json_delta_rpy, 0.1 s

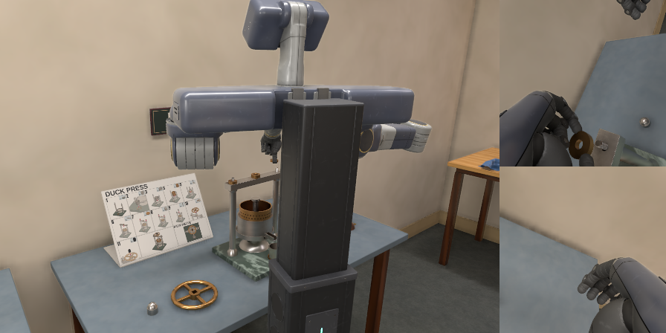R 560 -423 355, 0 1 -100, 100 0 0, 54, tips 15 12 124, 21 81 125, 4 81 125, -13 82 122, -27 84 110. L 526 -198 346, 0 1 -100, -93 38 0, 16, tips 17 -25 106, 17 -67 108, 6 -45 65, -10 -42 58, -22 -41 52. Base. Camera -752 391 740, 90 -34 -28, -35 -94 2

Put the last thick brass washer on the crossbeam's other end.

{"left": {"position": {"x": 0.0, "y": -1.7, "z": -6.6}, "grip": 0.12}}
